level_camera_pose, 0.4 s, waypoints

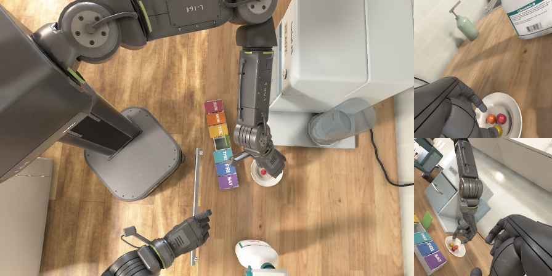R -12 725 -81, 39 88 26, 75 -47 47, 25, tips 13 13 90, 13 66 91, 5 37 62, -8 33 55, -18 33 50. L 179 851 45, 0 100 0, -77 0 64, 15, tips 13 -20 104, 13 -59 105, 5 -37 62, -8 -34 55, -18 -33 50. Camera 906, 1 99 16, 100 -1 0
R497681230539588526575453547025t500500500i500500500m500500500r500500500l500500500 L545713261500600500423500564015t500500500i500500500m500500500r500500500l500500500

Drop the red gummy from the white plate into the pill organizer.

Rt500499500 L546722259500600500422500562015
